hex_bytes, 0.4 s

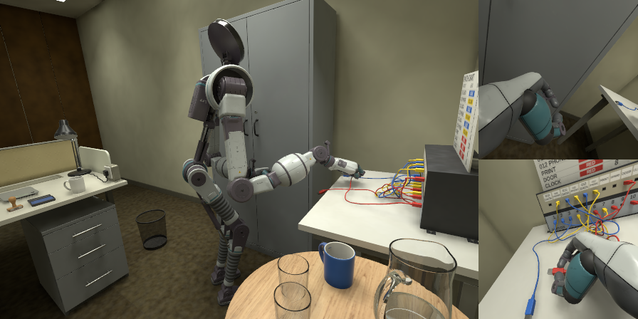R 593 436 1212, 56 69 47, 64 0 -76, 1, tips 24 42 134, 27 72 135, 9 55 79. L 211 495 1373, 82 49 -28, -32 -1 -95, 5, tips 24 -40 133, 26 -77 135, 8 -54 93. Base. Camera 1251, -2 24 97, 100 7 0

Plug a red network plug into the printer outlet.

6198577D662A7FE9C4FFF800800800800800800800800800800800800800800800F4E800800800800800800800800800800800800
